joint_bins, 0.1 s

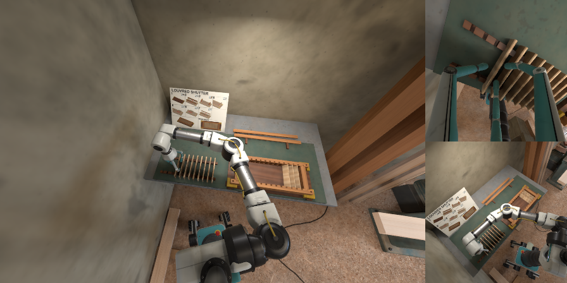R joints 89 2 -84 69 -99 98 -3, 536 130 56, -3 -8 -100, -35 -93 9, 46, tips 0 -29 200, 25 15 200, -26 15 199. Torso joints 288. Base. Camera 121 -17 997, 49 -11 -86, -21 -98 0

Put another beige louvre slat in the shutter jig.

128 128 128 128 128 128 128 67 128 128 128 128 128 128 128 128 128 128 128 128 128
